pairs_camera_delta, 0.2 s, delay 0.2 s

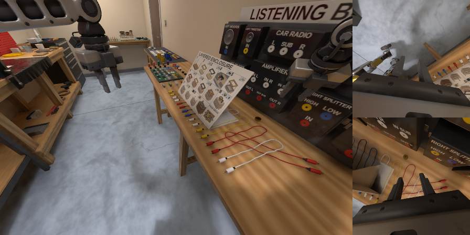R 411 -78 416, 18 50 85, 88 31 -36, 43. L -230 -111 423, 0 77 64, 56 -53 64, 34. Base. Head 0 40. Camera 1303, 0 -77 -64

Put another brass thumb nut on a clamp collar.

R: position x=+17 y=+11 z=+101 rotation rx=-0.2 ry=+9.1 rz=+7.7 | L: position x=+0 y=+0 z=+0 | base forward=+0 left=+0 turn_left=+0.0
